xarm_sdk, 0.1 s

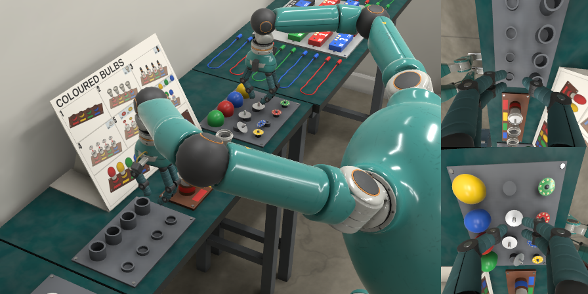R 540 -353 52, 1 0 -100, -100 1 -1, 23, tips 0 -20 145, 12 20 146, -12 19 147. L 531 234 107, -1 0 -100, 100 -2 -1, 26, tips 0 22 146, 12 -21 147, -12 -21 146. Base. Camera -173 1337 1143, 36 -74 -57, -89 -45 2
right.set_servo_cartesian([540.5, -353.3, 51.8, -179.5, 0.1, -90.6])
right.set_gripper_position(154)
right.move_thumb(0.0, -20.4, 145.0)
right.move_index(11.5, 19.9, 146.3)
right.move_middle(-11.5, 19.2, 146.6)
left.set_servo_cartesian([531.3, 233.7, 107.5, -179.5, -0.2, 89.0])
left.set_gripper_position(172)
left.move_thumb(0.0, 22.0, 146.0)
left.move_index(11.5, -20.7, 146.7)
left.move_middle(-11.5, -20.6, 146.3)
base.move(0.0, 0.0, 0.0)

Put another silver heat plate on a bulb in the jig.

right.set_servo_cartesian([541.5, -353.3, 37.8, -179.6, 0.1, -90.6])
right.set_gripper_position(100)
right.move_thumb(0.0, -17.1, 145.1)
right.move_index(11.5, 16.4, 146.3)
right.move_middle(-11.5, 14.8, 146.6)
left.set_servo_cartesian([531.5, 233.7, 107.3, -179.5, -0.2, 89.0])
left.set_gripper_position(176)
left.move_thumb(0.0, 22.1, 146.0)
left.move_index(11.5, -21.6, 146.6)
left.move_middle(-11.5, -20.8, 146.3)
base.move(-0.1, 0.0, 0.0)
